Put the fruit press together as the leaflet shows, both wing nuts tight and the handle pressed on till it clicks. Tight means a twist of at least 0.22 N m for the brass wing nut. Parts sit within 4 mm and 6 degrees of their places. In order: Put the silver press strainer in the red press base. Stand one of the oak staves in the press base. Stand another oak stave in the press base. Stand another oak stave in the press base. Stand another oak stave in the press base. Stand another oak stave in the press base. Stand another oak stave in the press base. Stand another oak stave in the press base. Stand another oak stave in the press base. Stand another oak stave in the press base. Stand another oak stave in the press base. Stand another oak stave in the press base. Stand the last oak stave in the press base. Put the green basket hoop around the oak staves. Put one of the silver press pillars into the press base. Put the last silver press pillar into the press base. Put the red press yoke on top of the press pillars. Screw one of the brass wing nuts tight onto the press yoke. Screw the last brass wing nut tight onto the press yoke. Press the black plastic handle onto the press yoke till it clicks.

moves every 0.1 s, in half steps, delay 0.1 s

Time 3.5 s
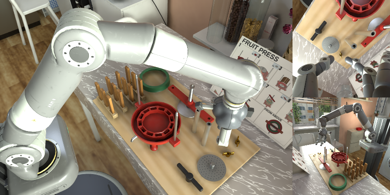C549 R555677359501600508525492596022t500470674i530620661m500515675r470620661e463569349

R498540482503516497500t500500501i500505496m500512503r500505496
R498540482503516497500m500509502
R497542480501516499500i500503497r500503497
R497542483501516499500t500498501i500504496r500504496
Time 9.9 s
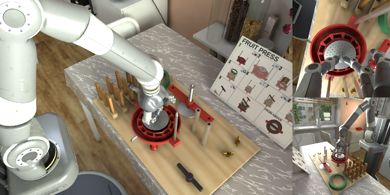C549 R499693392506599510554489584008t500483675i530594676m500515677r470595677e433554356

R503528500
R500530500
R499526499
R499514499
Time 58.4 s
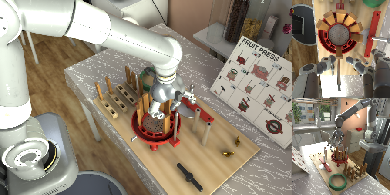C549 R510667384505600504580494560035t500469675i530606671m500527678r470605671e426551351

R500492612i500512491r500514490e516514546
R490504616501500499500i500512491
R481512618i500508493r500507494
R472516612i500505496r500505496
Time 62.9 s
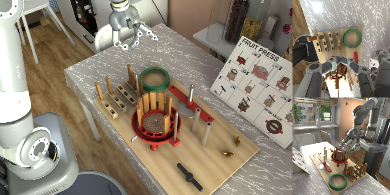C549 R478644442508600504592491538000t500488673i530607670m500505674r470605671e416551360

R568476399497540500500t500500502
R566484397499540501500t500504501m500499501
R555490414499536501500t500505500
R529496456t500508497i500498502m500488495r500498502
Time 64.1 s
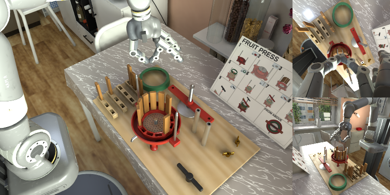C549 R492642420508600501599492508000t500487676i530614666m500508678r470615665e416549354

R457566573500472500500i500506494r500506494
R452572576500470500500i500505496r500505496
R450572577501470499500i500505496m500503500r500503497
R450570577501470499500t500499500
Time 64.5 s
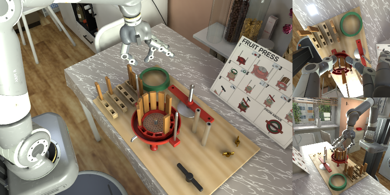C549 R483657436508600502595492529028t500473676i530619662m500525678r470623658e419552364

R452570576501470499500i500505496
R457564570503472500500
R463554561503476500500
R472540543501482501500i500502498
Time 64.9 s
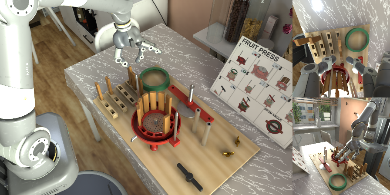C549 R473671452507600504587492549029t500473676i530623659m500525678r470624657e422557376

R481526529501490501500
R493510513501496499500
R500500503501498499500i500503497
hold
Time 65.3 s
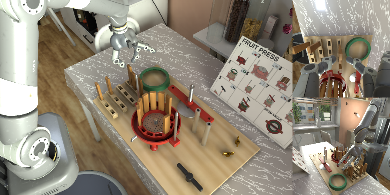C549 R469676457507600504583492555029t500473676i530622659m500525678r470624657e423559379

hold
hold
R499502499t500501500i500502498m500499500
R500516500t500505500m500495500
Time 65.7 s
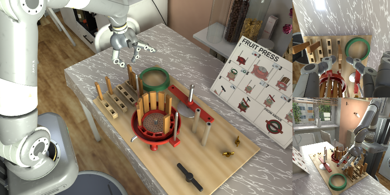C549 R469676457507600505583491555029t500473676i530622659m500525678r470624657e423559379

R500532500
R500534500t500505500m500495500
R499524499t500505500m500495500
R499512499t500505500m500495500
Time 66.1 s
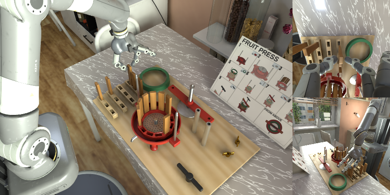C549 R469683457507600504583492555018t500478676i530621660m500519678r470624657e424560381

Rt500505500m500495500
R500500500t500505500m500495500
Rt500505500m500495500
Rt500501499m500498499
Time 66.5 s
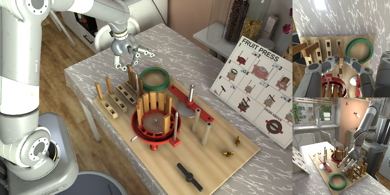C549 R469683457507600505583491555009t500483676i530621660m500515679r470624657e424561381

R500496500t500507497i500501499m500488495r500497503
R500472500t500514493i500498502m500478489r500493506
R500442500t500519491i500494505m500472485r500493506
R501410499i500492506m500473486r500492506
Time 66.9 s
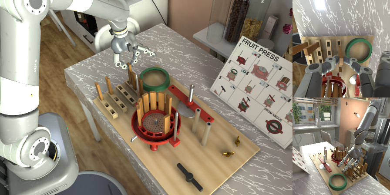C549 R469677457507600505583491555006t500484675i530619662m500513677r470619662e423559379

R501390499i500491506r500492506
R501382499i500493505r500492506
R504384493500504500500i500492505r500492505
R518392473500512500500i500492505r500492505
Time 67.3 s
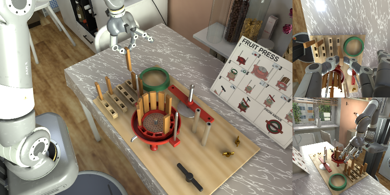C549 R470652457508600505584491554006t500484675i530609669m500513677r470610668e419554370

R533402449499520501500r500492505
R547424429499528501500i500495503r500492505
R555444417499532501500i500496502r500492504
R561462406499536501500
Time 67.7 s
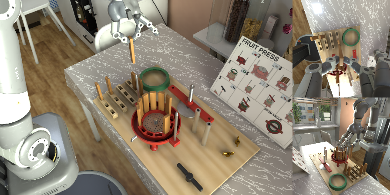C549 R479634442508600504593491537006t500484675i530602673m500513677r470601674e416550360

R562474401497540500500
R564484400497540500500i500497501r500496501
R565490401497540500500
R564496400499538501500i500497501
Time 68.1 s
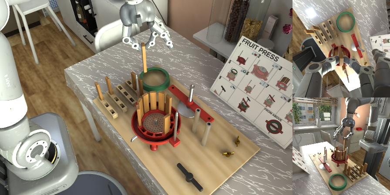C549 R493630420509600501599491507006t500484675i530598675m500513677r470595676e415549352

R564502400500538500500i500497501
R564512400499540499500
R562524404499538499500
R557546413499534499500
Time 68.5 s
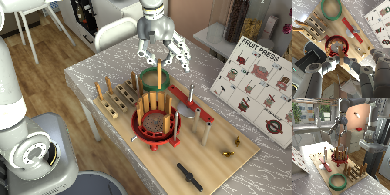C549 R507633398508600499597492477006t500484675i530595676m500513677r470594676e417548349

R548568424497530500500
R532590450500520500500
R517606474499510499500
R505604489499504499500
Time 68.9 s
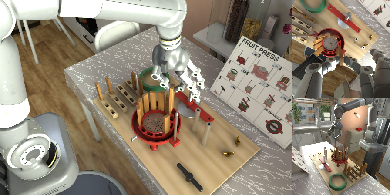C549 R514652385507600497592492462006t500484675i530595676m500513677r470594676e423550352

R500594500e522510529
R499570501e515508525
R497546503
R499522501
